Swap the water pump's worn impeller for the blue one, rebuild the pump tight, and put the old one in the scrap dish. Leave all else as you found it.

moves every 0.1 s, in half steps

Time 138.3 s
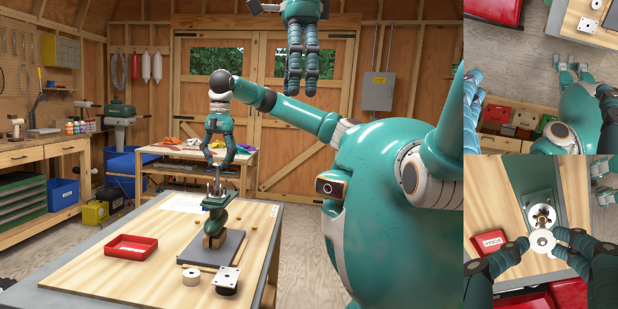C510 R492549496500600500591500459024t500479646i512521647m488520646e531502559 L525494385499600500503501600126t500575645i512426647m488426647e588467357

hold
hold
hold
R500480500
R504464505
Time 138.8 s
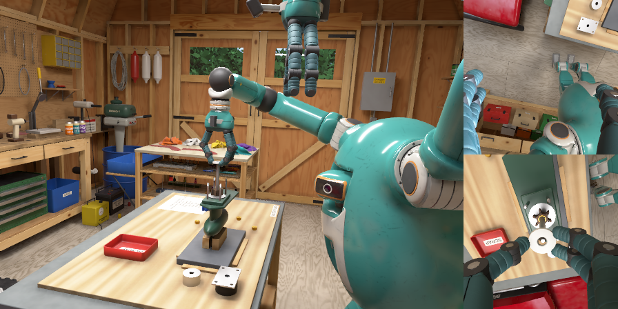C510 R492547496500600500591500458024t500479646i512521647m488520646e531501559 L525494385499600500503501600126t500575645i512426647m488426647e588467357

R522474524
R541498546e536494550
R556526567500496500500e551506571
R563546574502494499500e559514576
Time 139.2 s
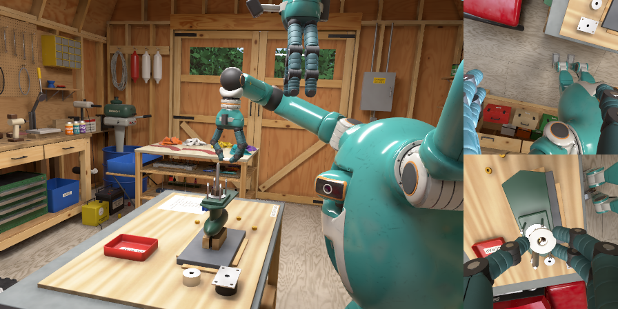C510 R501548507500600500592501460024t500479646i512521647m488520646e538500569 L525494385499600500503500600126t500575645i512426647m488426647e588467357

R565560574502492499500
R561566569502490499500t500505498i500495499
R557574566502490499500i500496499
R554578563502490499500
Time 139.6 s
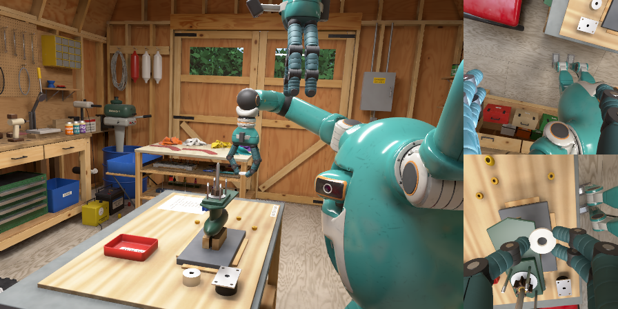C510 R514563523499600501594501467024t500479645i512521647m488520646e552505584 L525494385499600500503500600126t500575645i512426647m488426647e588467357

R550584558504488499500
R546590553504488499500
R539596547502490499500
R534598538502492499500
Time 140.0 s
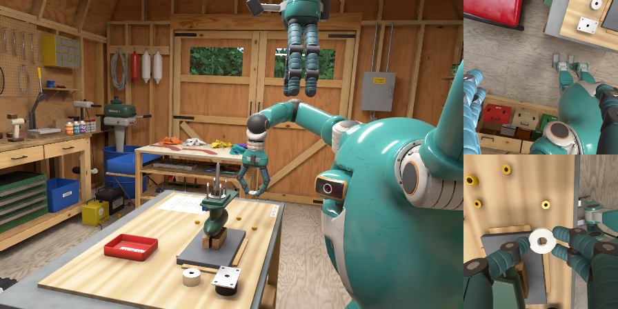C510 R523583534500600503597501474024t500479645i512521647m488520646e564511593 L525494385499600500503500600126t500575645i512426647m488426647e588467357

R526596529502494499500
R516590520i500495499e505524507
R508570510t500506498m500496499
R503546503i500494498m500495499
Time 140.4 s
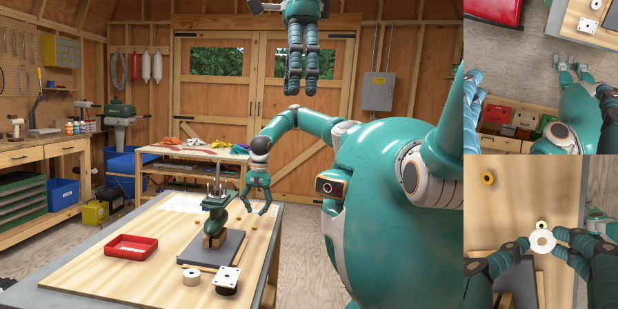C510 R527601538500600504597501477024t500480645i512521647m488520646e565517595 L525494385499600500503500600126t500575645i512426647m488426647e588466357

R501524502i500495498m500496499
Rt500504499i500496499m500497499
R500500500
hold
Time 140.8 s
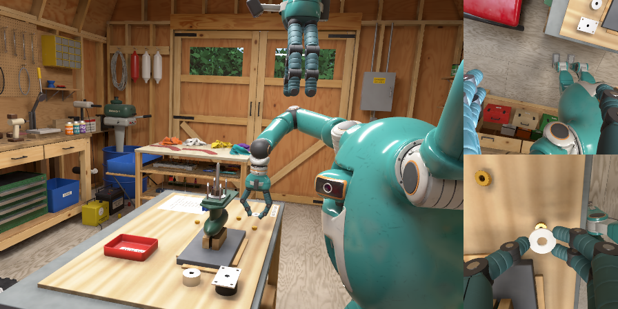C510 R527603538500600504597501476024t500479645i512521647m488520646e565518595 L525494385499600500503501600126t500575645i512426647m488426647e588466357

R500504500
R497522499500498500500
R497538497
R497542497
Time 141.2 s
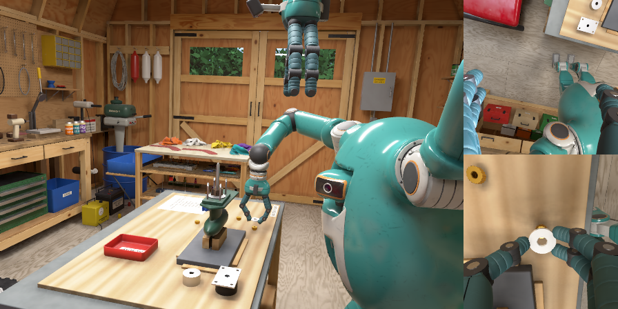C510 R526608538500600504597501477024t500479645i512521647m488520646e563521594 L525494385499600500503501600126t500575645i512426647m488426647e588466357

R497534499
R498526501
R498518501
R500510500
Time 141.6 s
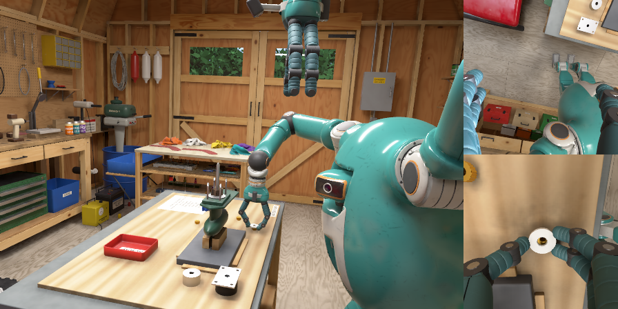C510 R526613538500600504597501477024t500479645i512521647m488520646e561524594 L525494385499600500503501600126t500575645i512426647m488426647e588466357

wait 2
Rt500503499i500497499m500498500
Rt500501500i500499500m500499500
Rt500499500i500501500m500501500
R500498500t500498500i500502500m500502500
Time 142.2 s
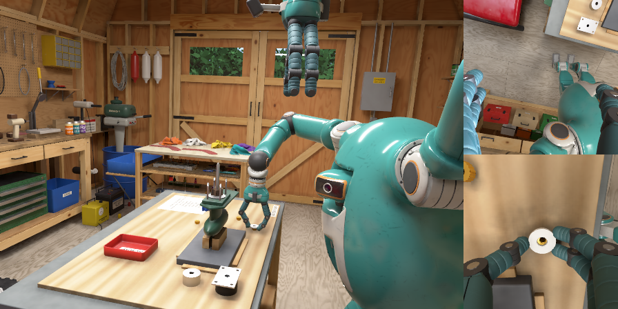C510 R526613538500600504597501477026t500478646i512522647m488520647e561524594 L525494385499600500503500600126t500575645i512426647m488426647e588466357

R500480500t500497500i500504500m500504500
R500456500t500496500i500505500m500505500
R499430498t500495500m500505500
R498408494500502500500
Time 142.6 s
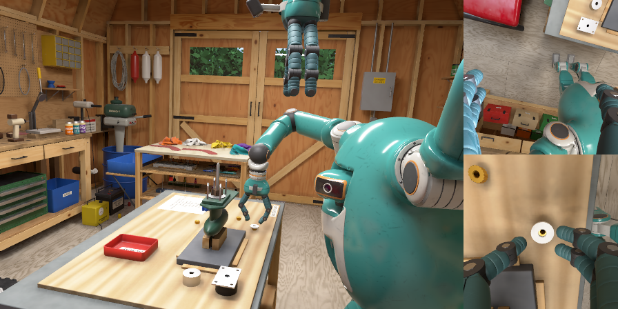C510 R526604537500600504597501477035t500474646i512527647m488525647e564520595 L525494385499600500503501600126t500575645i512426647m488426647e588466357

R494396490498504501500
R488392485498506501500e509452495
R481392477499508498500
R476394471499510498500
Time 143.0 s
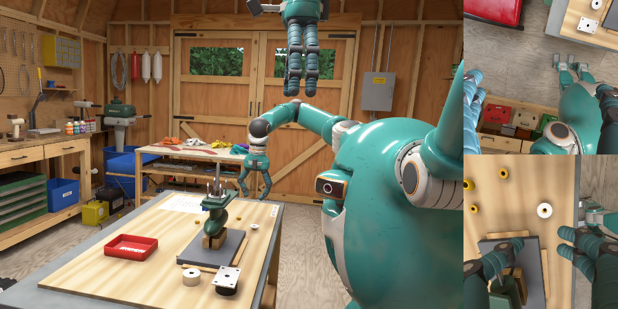C510 R523581534500600503596501473038t500472646i512527647m488527647e565511593 L525494385499600499503501600126t500575645i512426647m488426647e588467357

R468398461497510499500
R460406451497510499500
R450418442497510499500
R442430432498510501500
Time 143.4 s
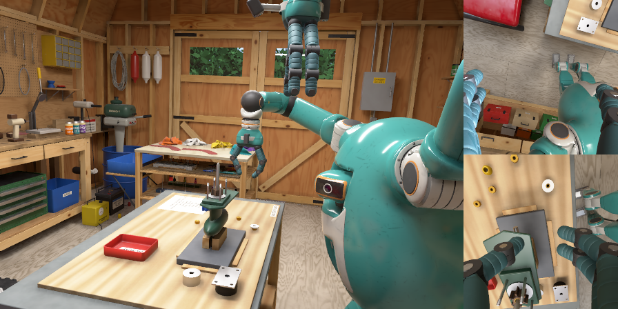C510 R515560524500600501594500465038t500472646i512527647m488527647e554505586 L526494385499600499503501600126t500575645i512426647m488426647e588467357

R436448424498508501500e424478435
R432466419498508501500
R429486416498508501500
R430506418
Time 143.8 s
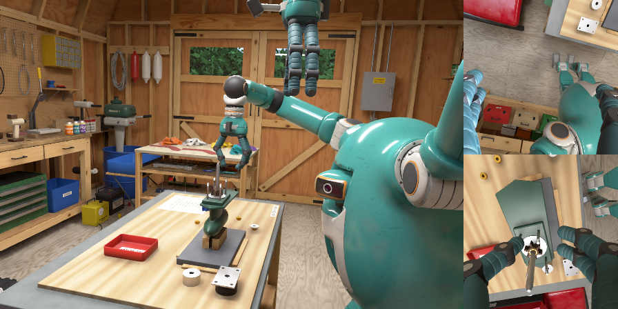C510 R500552506500600500591500459038t500472646i512527647m488527647e538502570 L526494385499600499503501600126t500575645i512426647m488426647e588466357

R445530435
R462546457
R481550479
R494542496
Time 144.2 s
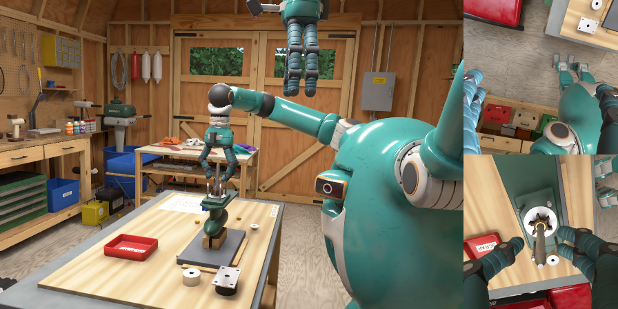C510 R492561495500600500591500459038t500472646i512527647m488527647e529507560 L525494385499600499503501600126t500575645i512426647m488426647e588467357

R500524500
R500506500500502500500
hold
hold
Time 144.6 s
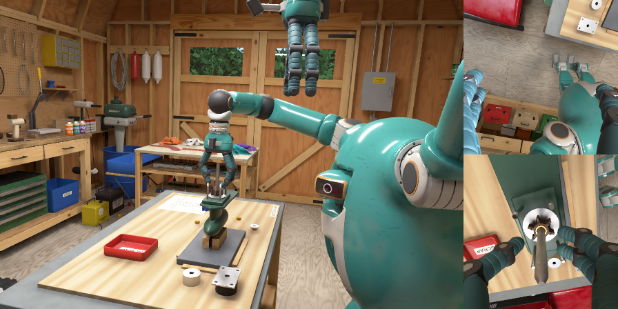C510 R492564495500600500591500458038t500472646i512527647m488527647e529508560 L525494385499600500503500600126t500575645i512426647m488426647e588467357

R500510500500504500500t500501500i500499500m500499500
R501520502500508500500
R501524502
R498522501
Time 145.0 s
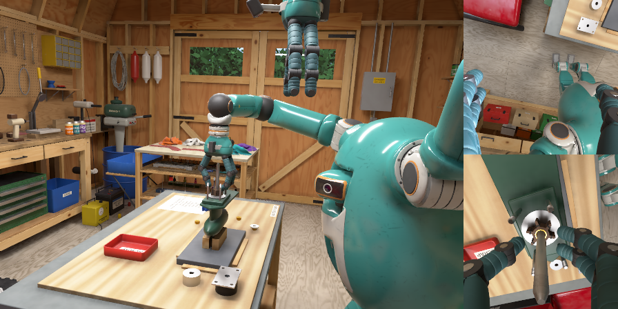C510 R492567495500600500589500455037t500473646i512527647m488526647e529509561 L525494385499600500503500600126t500575645i512426647m488426647e588467357

R500520500
R500518500
R500510500
hold
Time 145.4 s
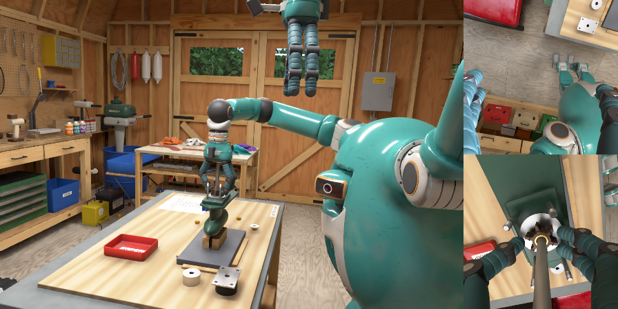C510 R492571495500600500589500455036t500473645i512527647m488526647e528511561 L525494385499600500503500600126t500575645i512426647m488426647e588467357

hold
Rt500504500i500495500m500496500
Rt500505500i500494500m500495500
R497500499t500505500i500494500m500495500
R497500499498502501500t500505500i500494500m500495500
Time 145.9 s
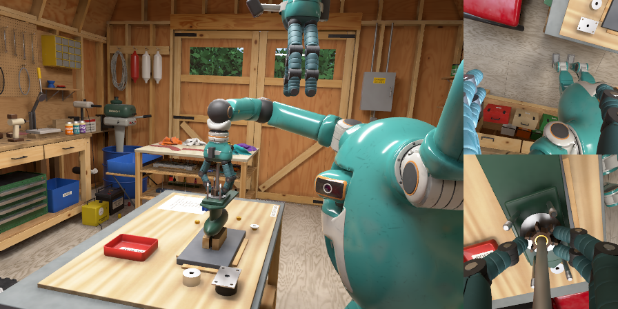C510 R491570495500600500589500455027t500477645i512522647m488522647e528511561 L525494385499600500503500600126t500575645i512426647m488426647e588467357

R500500500t500505500i500494500m500495500
Rt500505500i500494499m500495500
Rt500505500i500499499m500495500
Rt500501500m500495500
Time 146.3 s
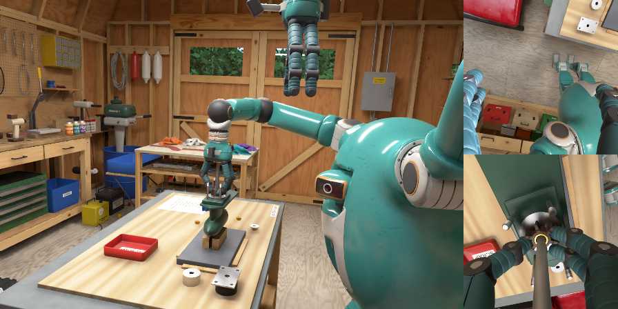C510 R492570495500600499589500454018t500482646i512518647m488516647e529511561 L525494385499600500503500600126t500575645i512426647m488426647e588467357

Rm500495500
Rt500508497i500493498m500495498
Rt500524489i500481493m500484493
R500500500503498501500t500536478i500471486m500473485
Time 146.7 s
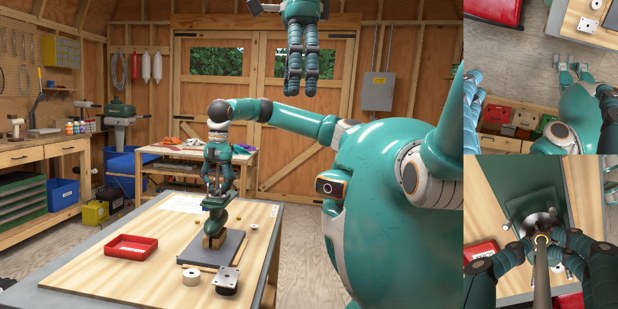C510 R491571495500600500589500454013t500485645i512517646m488514646e529511561 L525494385499600500503500600126t500575645i512426647m488426647e588467357

R500500500t500538474i500468483m500469482
Rt500535477i500470485m500470484
Rt500530482i500474488m500474487
Rt500526486i500477490m500477489
hold
R501492502
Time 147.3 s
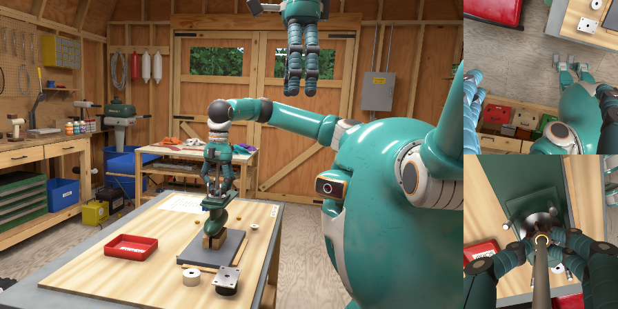C510 R491571495499600500589501455012t500486644i512516646m488514646e528511561 L525494385499600500503500600126t500575645i512426647m488426647e588467357

R501478502
R500462500500502500500t500529484i500476489m500475488
R500446500t500532480i500473486m500472485
R501436502t500535477i500470484m500469483
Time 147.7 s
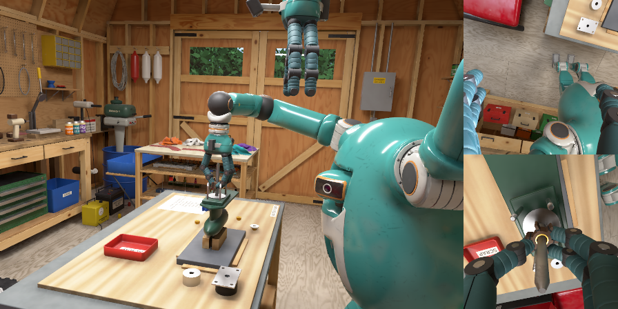C510 R491563495500600500589501454012t500486644i512516646m488514646e529509560 L525493385499600500503500600126t500575645i512426647m488426647e588467357

R503422501t500536475i500468483m500468481
R503418501e510460492
R503418501e510460492
R503430501e507468491
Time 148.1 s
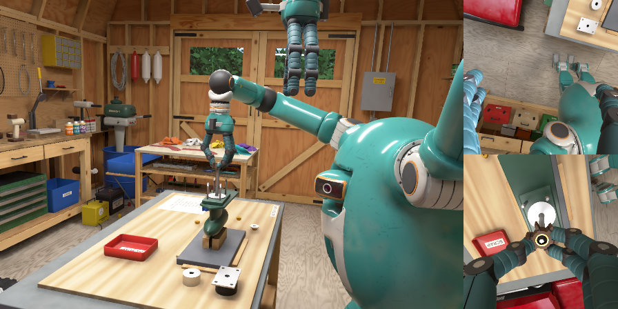C510 R491548495500600500589501454011t500486644i512516646m488514646e530501559 L525494385499600500503500600126t500575645i512426647m488426647e588466357

R503444501e506478493
R502460499e504484494
Re501494497
R497510499t500533479i500470485m500469483
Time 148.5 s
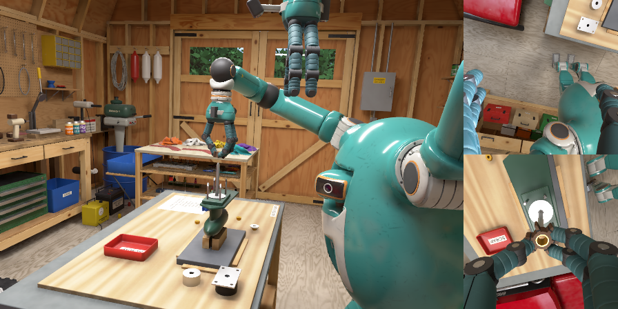C510 R492542495499600500589501454011t500487644i512516646m488514646e531498558 L525494385499600500503501600126t500575645i512426647m488426647e588466357

Rt500529484i500474488m500473486
Rt500525487i500477490m500476488
hold
R503500503t500526486
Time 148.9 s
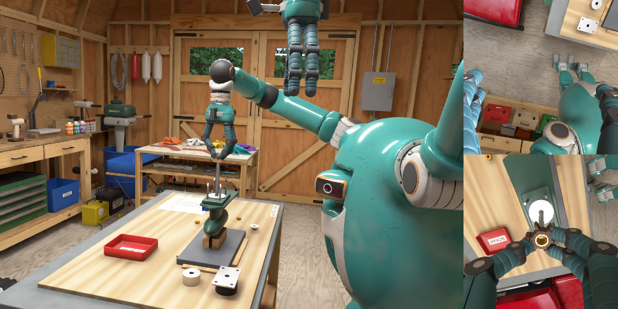C510 R492543495500600500589501454012t500486645i512516646m488514646e531498557 L525494385499600500503501600126t500575645i512426647m488426647e588466357

R514496514
R527492530
R539508558
R545530579
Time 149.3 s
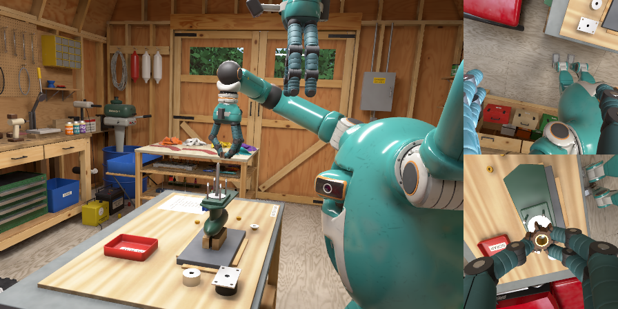C510 R498544504499600500589501454012t500486645i512516646m488514646e536498565 L525494385499600500503500600126t500575645i512426647m488426647e588467357

R545550590
R541562591
R536574587
R529582581
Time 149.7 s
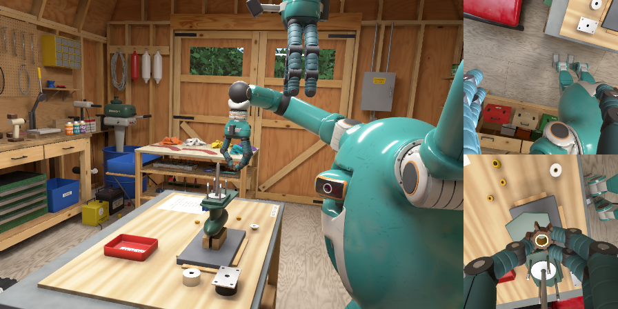C510 R506558524499600500589500454012t500486644i512516646m488514646e549505582 L525494385499600500503500600126t500575645i512426647m488426647e588467357

R522588575e562524549
R518594570e556520539
R514600563
R506604555
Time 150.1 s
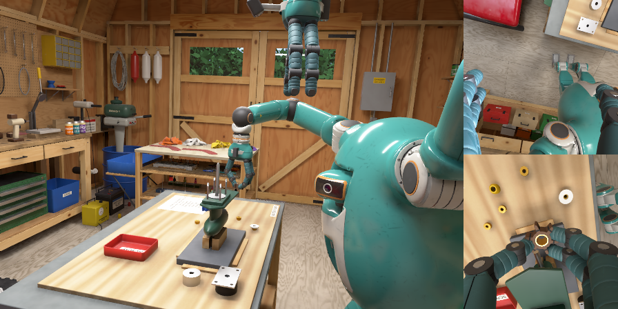C510 R510579539500600500589500455012t500486644i512516646m488514646e561510591 L526494385499600500503500600126t500575645i512426647m488426647e588467357

R498610546500498500500t500529483i500474487m500473485
R493612537t500533480i500471485m500470483
R488608524t500536477i500469484m500467481
R485598517
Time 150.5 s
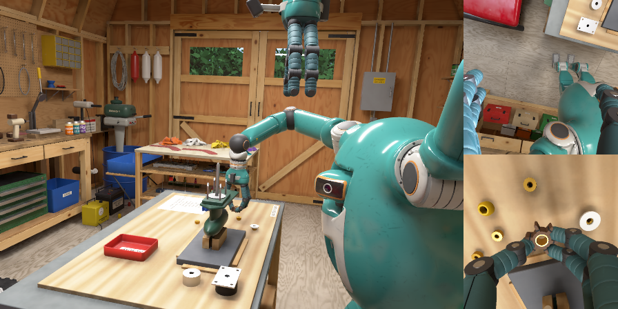C510 R508603546500600500589500455011t500486644i512516646m488513646e561519593 L525494385499600500503500600126t500575645i512426647m488426647e588467357

R486578508
R489556504
R494534500e487510494
R497522499t500531481i500472486m500471484
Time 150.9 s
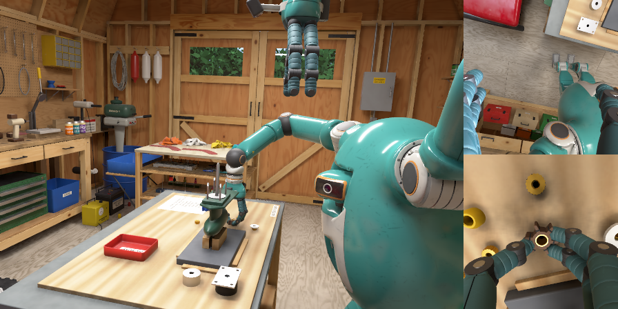C510 R506614546500600500589500455011t500486644i512516646m488513646e558525592 L525494385499600500503501600126t500575645i512426647m488426647e588467357

Rt500526486i500477489m500475487
R500506500t500529483i500475488m500473485
Rt500533480i500472487m500470483
Rt500536477i500470485m500467481
Rt500528484i500476490m500475487
R501502502t500510496i500492498m500491497
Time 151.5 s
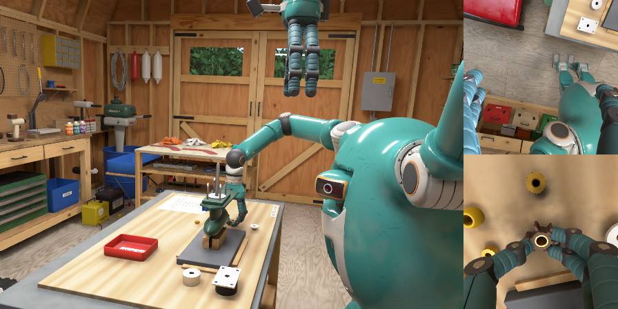C510 R506615546500600500589500455012t500486645i512516646m488514646e557525592 L526494385499600500503500600126t500575645i512426647m488426647e588467357

R501500502498498501500t500499500i500501500m500501500
R500500500t500498500i500502500m500502500
R500500500500500500500t500497500i500503500m500503500
R500500500500502500500t500496500i500503500m500504500
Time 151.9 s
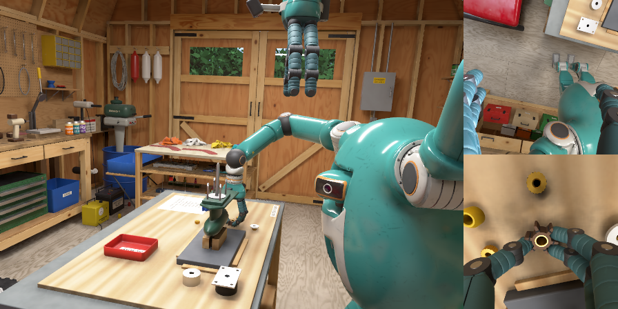C510 R506614546500600500590500456018t500482645i512519646m488517647e557525592 L525494385499600500503501600126t500575645i512426647m488426647e588467357

R500496500t500490500i500509500m500510500
R501478502500502500500t500489500i500511500
R498458505t500493500i500505500
R481450529500498500500t500498500
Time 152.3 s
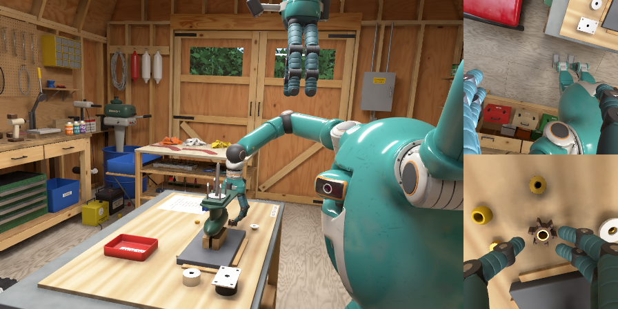C510 R505609547500600500589500455037t500472645i512528646m488526647e559523593 L526494385499600500503500600126t500575645i512426647m488426647e588467357

R461450556500492500500
R448462578500486500500
R439472588500482500500
R435482593501480502500
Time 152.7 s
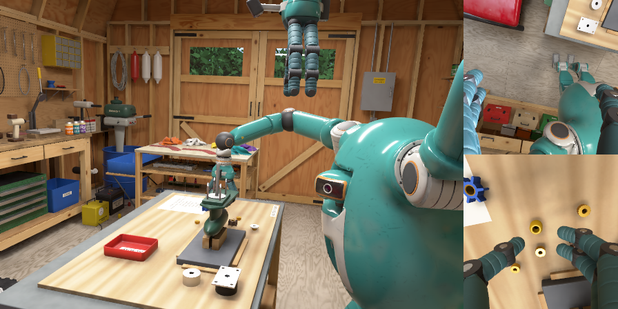C510 R493601565500600499594500465037t500473645i512527646m488526647e560521593 L525494385499600500503500600126t500575645i512426647m488426647e588467357

R436492595503478501500
R439504588503482501500
R447512578501486502500
R461520556
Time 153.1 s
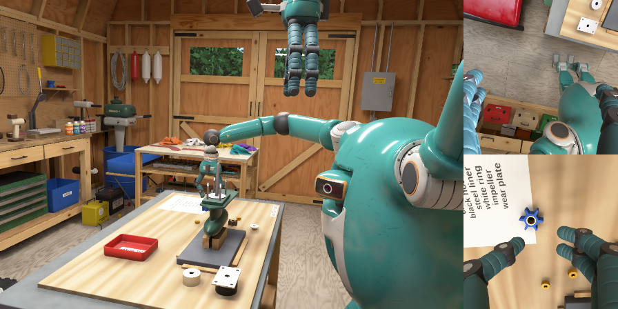C510 R481602582500600499597500476037t500473645i512527646m488526647e554525590 L525494385499600500503501600126t500575645i512426647m488426647e588467357

R479524534
R491516514
R497506503502500499500
R500500500
